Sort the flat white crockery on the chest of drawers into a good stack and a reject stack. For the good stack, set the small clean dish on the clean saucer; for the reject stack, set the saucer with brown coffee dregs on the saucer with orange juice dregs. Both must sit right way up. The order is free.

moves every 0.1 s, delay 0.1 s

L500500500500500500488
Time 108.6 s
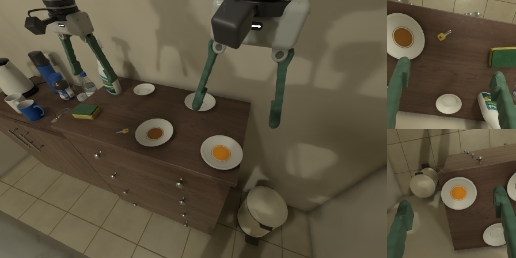C547 R518551306500600500406500533124e576466259 L422566368500600500406500533124e386476304

L502505498501498496500
L504512496502495489465
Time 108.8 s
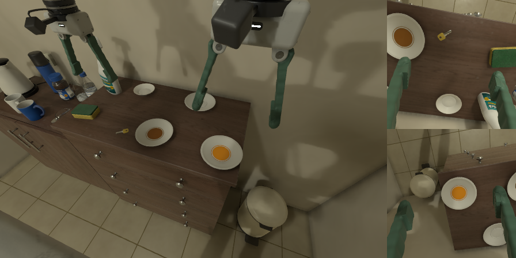C547 R518551306500600500406500533124e576466259 L422567368500600500406500533118e385476304

L506519493502492481500e449530485
L508524491502489475500e439539477
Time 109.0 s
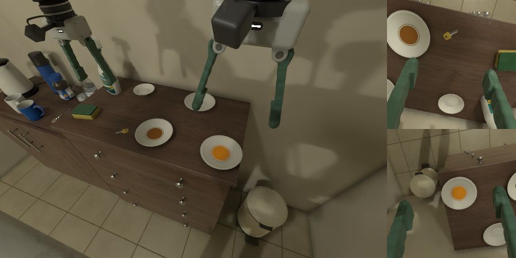C547 R518551306500600500406500533124e575466259 L423570367510599502405509529095e379480303

L510527489502488472473e437547471
L511526489501489472500e443552470
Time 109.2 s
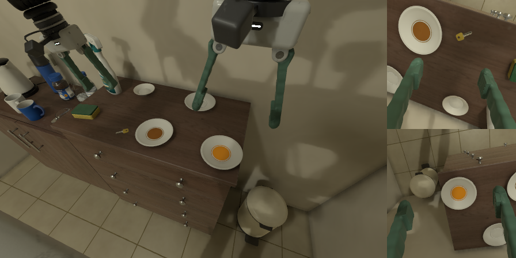C547 R518551306500600500406500533124e576466259 L425575365528596505406527521085e367487299

L511525490500490473500e451557471
L510521492499491476468e461557475
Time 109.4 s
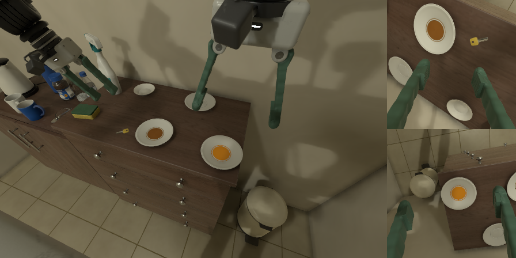C547 R518551306500600500406500533124e576466259 L427581363546588508412545514061e355498293

L508515494499494483500e475545483
L505509496499497489500e485531489
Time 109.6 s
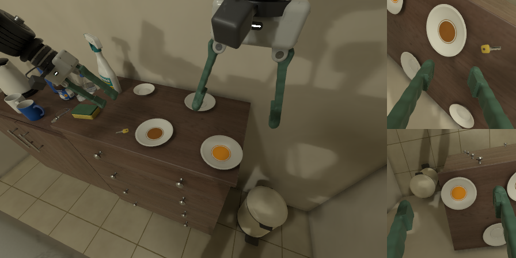C547 R518551306500600500406500533124e576466259 L429585361560579511420559508047e346510287

L503507497499498492500
L502507498499497493500
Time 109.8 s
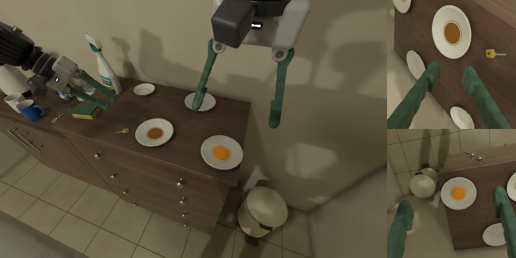C547 R518551306500600500406500533124e576466259 L430586360565575512424565506035e343517285

L501507498499497493500e491557496
L503507497499498492500e496574498
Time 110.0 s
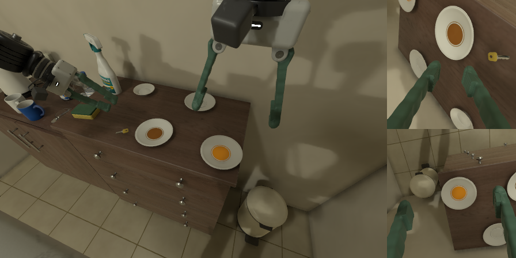C547 R518551306500600500406500533124e576466259 L430588360568572513427568504035e341524283

L505508497499498492500e502573501
L504507497499498493500e506558499
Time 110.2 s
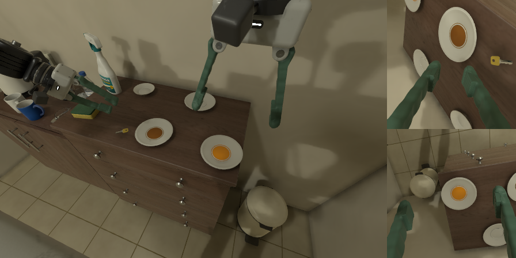C547 R518551306500600500406500533124e576466259 L431589359573567514432573503035e340540283

L502509496499498493500e505544495
L503509495499498491480e505541490
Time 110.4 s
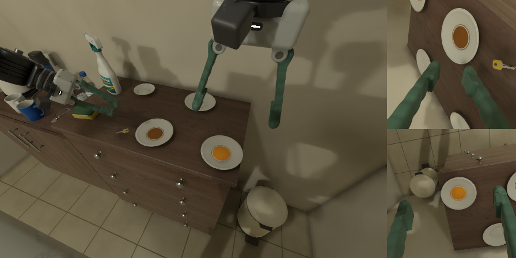C547 R518551306500600500406500533124e576466259 L432591358576563514436577501035e341554283

L505519493497497486500
L507528491496496480500
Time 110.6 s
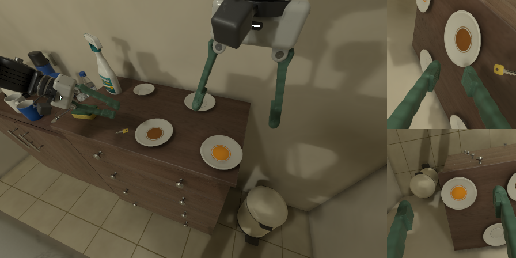C547 R518551306500600500406500533124e576466259 L433593357580558515442581499035e342562281

L506534491496496482479
L505537493498497489500
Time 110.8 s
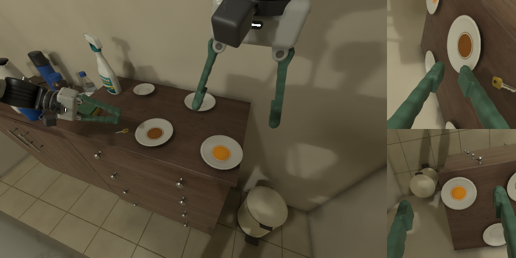C547 R518551306500600500406500533124e576466258 L434600355588545516455589495016e345575275

L505533495499499495500
L504525496
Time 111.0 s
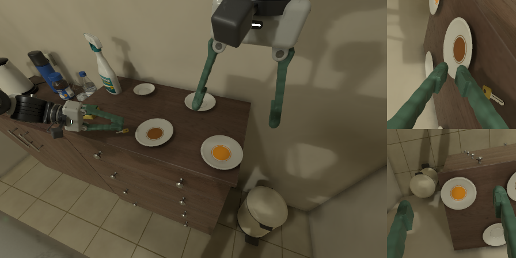C547 R518551306500600500406500533124e576466258 L435608354590540517461592493012e347584270

L502515498
L500507499
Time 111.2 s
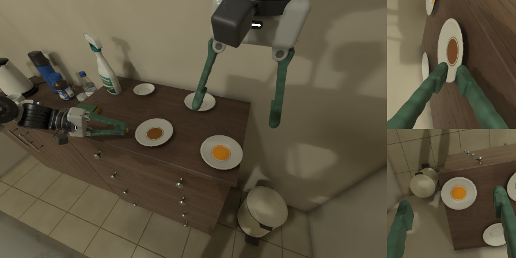C547 R518551306500600500406500533124e576466259 L436612353591539516462592493012e348587269

hold
hold
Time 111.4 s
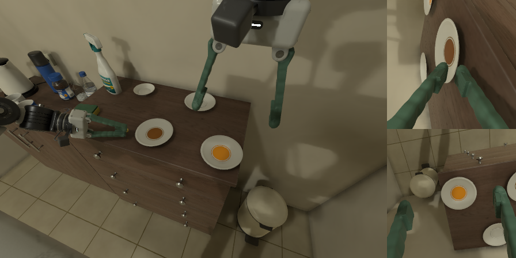C547 R518551306500600500406500533124e576466258 L436613353591539517462592493012e348587268

hold
L502504501
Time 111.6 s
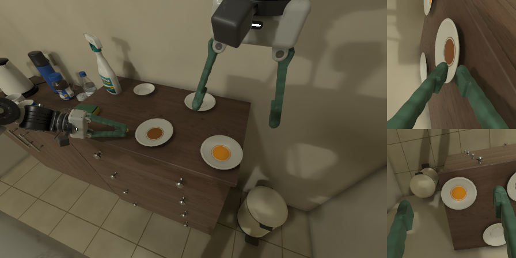C547 R518551306500600500406500533124e576466259 L436613353591539517462592493012e348587268

L505508501500500499500
L508512502
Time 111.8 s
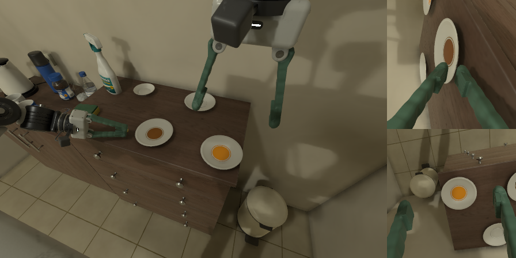C547 R518551306500600500406500533124e576466259 L437614353591539517462592493012e348587269

L510513502501500499500
L510510502
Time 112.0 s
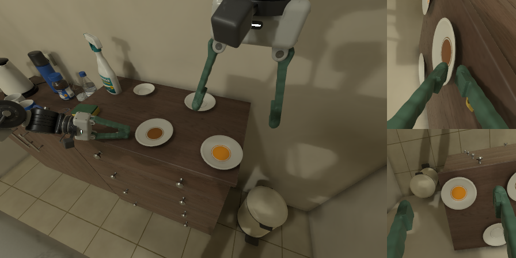C547 R518551306500600500406500533124e576466258 L439618354591538517463593493012e350590269

L510506502
L511503502
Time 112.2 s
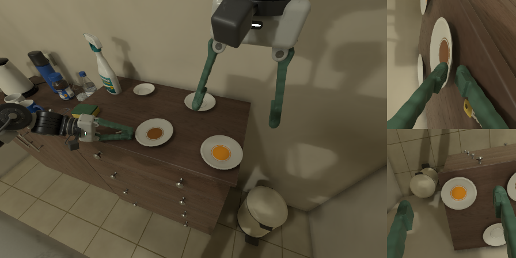C547 R518551306500600500406500533124e576466258 L441619354591538517463593494012e351590269

L511501502
L510501502
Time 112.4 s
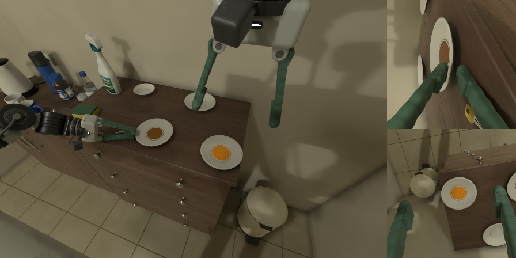C547 R518551306500600500406500533124e576466259 L443619354591538517463593494012e352591270

L509501502
L507501501
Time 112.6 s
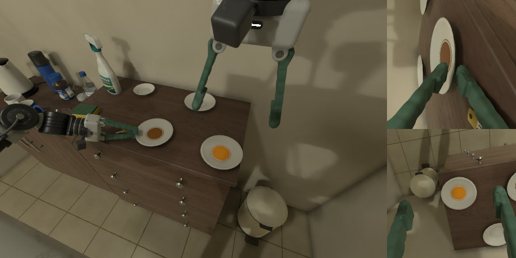C547 R518551306500600500406500533124e576466258 L445619355591538517463593494012e353592271

L505501500
hold
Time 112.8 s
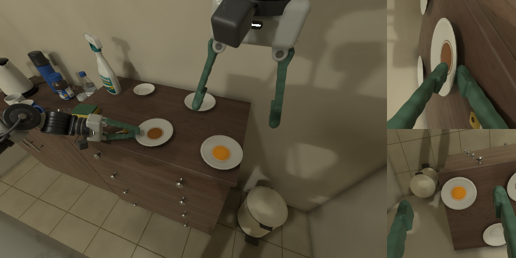C547 R518551306500600500406500533124e576466259 L446619355591538517463593494012e353593272

hold
hold
L501501500500499500495
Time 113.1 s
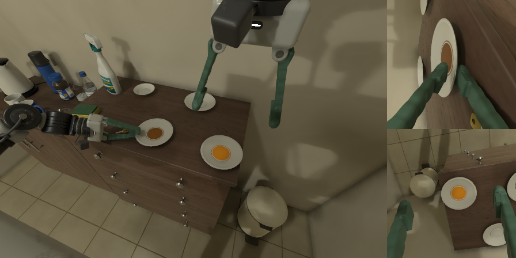C547 R518551306500600500406500533124e576466259 L447619355591538517463593494012e353593272

hold
hold
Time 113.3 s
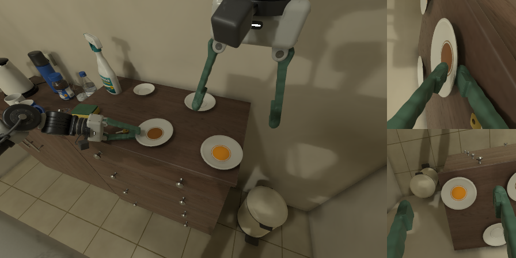C547 R518551306500600500406500533124e576466259 L447620355591538517463593493010e353593271

hold
L500499501500500499495
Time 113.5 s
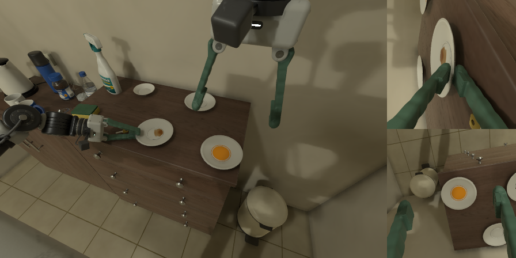C547 R518551306500600500406500533124e576466258 L447620355591538518463593493004e354593271

hold
hold
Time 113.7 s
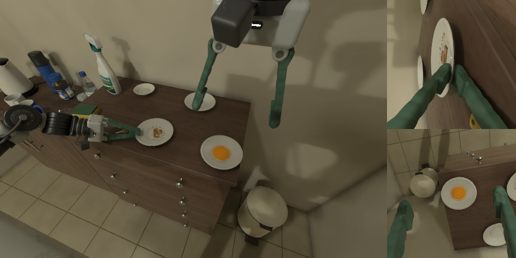C547 R518551306500600500406500533124e576466258 L447620355591537517463593493002e354594271

hold
hold
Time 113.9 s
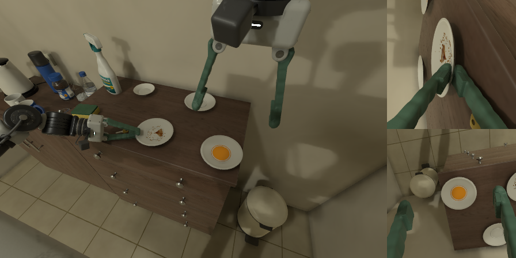C547 R518551306500600500406500533124e576466258 L447620355591537517463593493001e354594271

L499500500500500498500
L499500500501500496500
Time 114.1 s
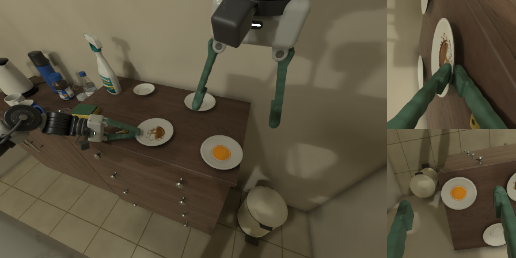C547 R518551306500600500406500533124e576466258 L447620355591537517464593493001e354594271

L500499500501500494500
L500498500501500493500
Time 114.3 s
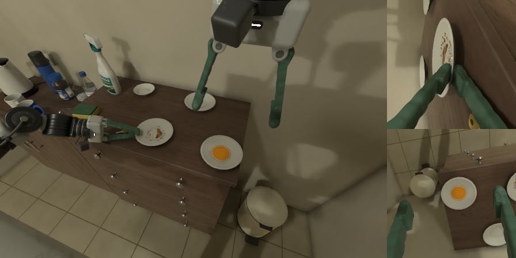C547 R518551306500600500406500533124e576466258 L447620355592534518467594494001e354594271

L500498500501500493500
L500497499502500493500
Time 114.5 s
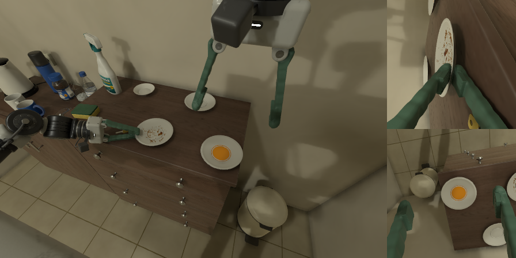C547 R518551306500600500406500533124e576466258 L447619355594528518473596495001e355596269

L500495500501500494500
L500493500501500495500
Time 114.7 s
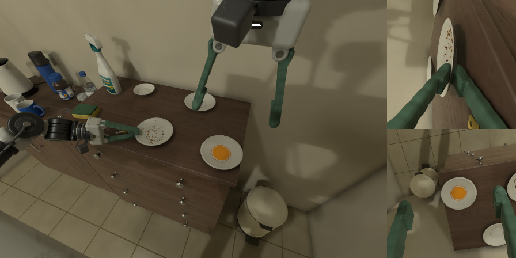C547 R518551306500600500406500533124e576466258 L447619355595525518476597496001e356597269

L501490500501500496500
L501490500501500497500
